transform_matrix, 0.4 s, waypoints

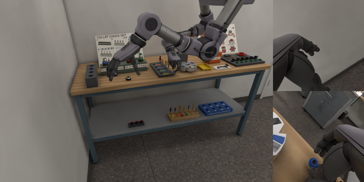R 137 -234 872, -1 0 -100, -28 96 0, 35, tips 15 22 124, 23 72 125, 5 72 126, -11 40 66, -27 38 60. L 569 255 1086, 0 0 -100, -100 0 0, 96, tips 15 12 123, 26 -105 124, 5 -106 125, -16 -106 122, -40 -102 103. Base. Camera 612 882 1357, -12 -86 -49, -98 17 -5
right matrix: -0.959 -0.283 -0.005 0.137 -0.283 0.959 -0.002 -0.234 0.006 -0.001 -1.000 0.872; gripper: 0.035; thumb: 0.015 0.022 0.124; index: 0.023 0.072 0.125; middle: 0.005 0.072 0.126; ring: -0.011 0.040 0.066; little: -0.027 0.038 0.060
left matrix: -0.001 -1.000 0.000 0.569 -1.000 0.001 0.001 0.255 -0.001 0.000 -1.000 1.086; gripper: 0.096; thumb: 0.015 0.012 0.123; index: 0.026 -0.105 0.124; middle: 0.005 -0.106 0.125; ring: -0.016 -0.106 0.122; little: -0.040 -0.102 0.103
base: 0.000 0.000 0.000

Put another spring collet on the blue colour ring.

right matrix: -0.959 -0.283 -0.005 0.137 -0.283 0.959 -0.002 -0.234 0.005 -0.001 -1.000 0.855; index: 0.023 0.071 0.125; middle: 0.005 0.072 0.125
left matrix: -0.001 -1.000 0.000 0.569 -1.000 0.001 0.000 0.255 0.000 0.000 -1.000 1.085
